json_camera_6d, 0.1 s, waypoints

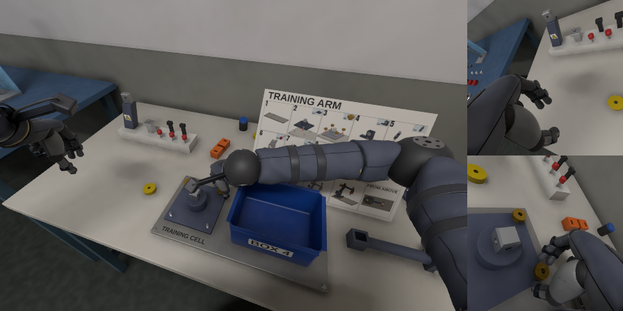R -35 102 584, 1 72 70, -40 -64 66, 35, tips 15 22 124, 24 72 126, 6 72 125, -10 41 65, -22 40 58. L -365 11 447, 0 71 70, 39 65 -66, 38, tips 15 -20 124, 24 -73 125, 6 -73 125, -10 -40 66, -22 -39 60. Base. Head 2 44. Camera 523, 0 -72 -70
{"right": {"position": [-0.035, 0.102, 0.584], "rotation": [-0.918, 0.283, -0.277, -0.396, -0.636, 0.663], "gripper": 0.035, "thumb": [0.015, 0.022, 0.124], "index": [0.024, 0.072, 0.126], "middle": [0.006, 0.072, 0.125], "ring": [-0.010, 0.041, 0.065], "little": [-0.022, 0.040, 0.058]}, "left": {"position": [-0.365, 0.011, 0.447], "rotation": [0.922, -0.273, 0.276, 0.388, 0.647, -0.656], "gripper": 0.038, "thumb": [0.015, -0.020, 0.124], "index": [0.024, -0.073, 0.125], "middle": [0.006, -0.073, 0.125], "ring": [-0.010, -0.040, 0.066], "little": [-0.022, -0.039, 0.060]}, "base": [0.000, 0.000, 0.000], "head": [0.036, 0.773]}

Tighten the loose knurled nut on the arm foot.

{"right": {"position": [-0.035, 0.098, 0.580], "rotation": [-0.563, 0.577, -0.591, -0.827, -0.391, 0.405], "gripper": 0.035, "thumb": [0.015, 0.022, 0.124], "index": [0.024, 0.072, 0.126], "middle": [0.006, 0.071, 0.125], "ring": [-0.010, 0.041, 0.066], "little": [-0.022, 0.040, 0.058]}, "left": {"position": [-0.365, 0.011, 0.447], "rotation": [0.923, -0.271, 0.275, 0.386, 0.647, -0.658], "gripper": 0.038, "thumb": [0.015, -0.020, 0.124], "index": [0.024, -0.072, 0.125], "middle": [0.006, -0.074, 0.125], "ring": [-0.010, -0.040, 0.066], "little": [-0.021, -0.039, 0.059]}, "base": [0.000, 0.000, 0.000], "head": [0.037, 0.773]}
